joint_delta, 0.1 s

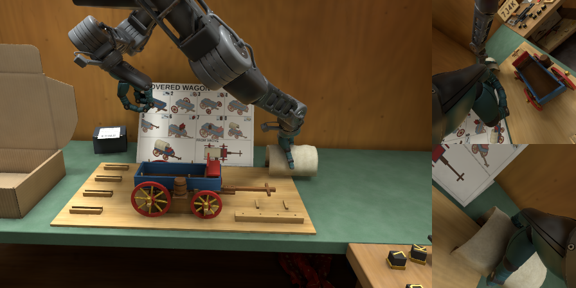R joints 38 -12 -85 44 62 -32 -57, 401 220 876, 26 1 -97, -21 98 -5, 96, tips 15 -15 121, 21 106 124, 4 101 125, -12 100 122. L joints -44 10 -83 116 -81 -102 77, -13 -28 1068, -4 17 -98, -98 -22 1, 0, tips 17 -40 105, 20 -51 107, 7 -44 68, -10 -41 60. Torso joints 607. Base. Camera 372 -778 1308, -20 91 -37, 97 23 3

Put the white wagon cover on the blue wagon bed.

R502506499514492496513492t499517504i500489503m500494500r500496501 L500500500500500500500501t501498499i500502499m500500500r500500499 B500500500
